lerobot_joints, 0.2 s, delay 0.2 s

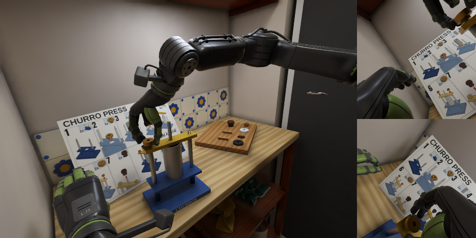R joints 106 -5 -94 80 72 -75 74, 493 160 220, 0 0 -100, 97 26 0, 35, tips 15 22 124, 24 72 125, 6 72 125, -10 41 60, -22 40 53. L joints -1 15 23 120 54 -43 -30, 511 319 131, 76 -14 -64, -63 11 -77, 96, tips 15 12 123, 21 -106 124, 4 -106 125, -13 -107 122, -28 -104 102. Torso joints 397. Base. Camera 143 383 407, 68 -66 -32, -72 -69 -9
{"right_j1.pos": 106.3, "right_j2.pos": -4.8, "right_j3.pos": -94.0, "right_j4.pos": 79.5, "right_j5.pos": 71.7, "right_j6.pos": -75.2, "right_j7.pos": 73.9, "right_grip.pos": 37, "right_thumb_x.pos": 15.4, "right_thumb_y.pos": 21.5, "right_thumb_z.pos": 123.9, "right_index_x.pos": 23.9, "right_index_y.pos": 71.7, "right_index_z.pos": 125.1, "right_middle_x.pos": 6.5, "right_middle_y.pos": 72.3, "right_middle_z.pos": 125.3, "right_ring_x.pos": -9.8, "right_ring_y.pos": 40.9, "right_ring_z.pos": 59.6, "right_little_x.pos": -21.8, "right_little_y.pos": 39.7, "right_little_z.pos": 53.5, "left_j1.pos": -0.9, "left_j2.pos": 14.5, "left_j3.pos": 22.6, "left_j4.pos": 120.1, "left_j5.pos": 53.5, "left_j6.pos": -43.0, "left_j7.pos": -29.8, "left_grip.pos": 100, "left_thumb_x.pos": 15.1, "left_thumb_y.pos": 12.0, "left_thumb_z.pos": 123.1, "left_index_x.pos": 21.1, "left_index_y.pos": -105.7, "left_index_z.pos": 124.2, "left_middle_x.pos": 4.0, "left_middle_y.pos": -106.2, "left_middle_z.pos": 125.3, "left_ring_x.pos": -12.5, "left_ring_y.pos": -106.9, "left_ring_z.pos": 121.5, "left_little_x.pos": -28.1, "left_little_y.pos": -104.4, "left_little_z.pos": 102.2, "t1.pos": 397.1, "forward.pos": 0.0, "left.pos": 0.0, "turn_left.pos": 0.0}

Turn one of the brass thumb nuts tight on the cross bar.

{"right_j1.pos": 106.2, "right_j2.pos": -8.4, "right_j3.pos": -93.7, "right_j4.pos": 77.9, "right_j5.pos": 70.9, "right_j6.pos": -76.1, "right_j7.pos": 75.8, "right_grip.pos": 36, "right_thumb_x.pos": 15.3, "right_thumb_y.pos": 21.6, "right_thumb_z.pos": 123.6, "right_index_x.pos": 24.0, "right_index_y.pos": 72.2, "right_index_z.pos": 124.8, "right_middle_x.pos": 6.5, "right_middle_y.pos": 71.3, "right_middle_z.pos": 125.3, "right_ring_x.pos": -9.9, "right_ring_y.pos": 41.2, "right_ring_z.pos": 62.6, "right_little_x.pos": -20.8, "right_little_y.pos": 38.7, "right_little_z.pos": 58.5, "left_j1.pos": -0.9, "left_j2.pos": 14.5, "left_j3.pos": 22.7, "left_j4.pos": 120.1, "left_j5.pos": 53.5, "left_j6.pos": -43.0, "left_j7.pos": -29.8, "left_grip.pos": 100, "left_thumb_x.pos": 15.1, "left_thumb_y.pos": 12.0, "left_thumb_z.pos": 123.1, "left_index_x.pos": 21.1, "left_index_y.pos": -105.7, "left_index_z.pos": 124.2, "left_middle_x.pos": 4.0, "left_middle_y.pos": -106.2, "left_middle_z.pos": 125.3, "left_ring_x.pos": -12.5, "left_ring_y.pos": -106.9, "left_ring_z.pos": 121.5, "left_little_x.pos": -28.1, "left_little_y.pos": -104.4, "left_little_z.pos": 102.2, "t1.pos": 397.1, "forward.pos": 0.0, "left.pos": -0.1, "turn_left.pos": 0.0}
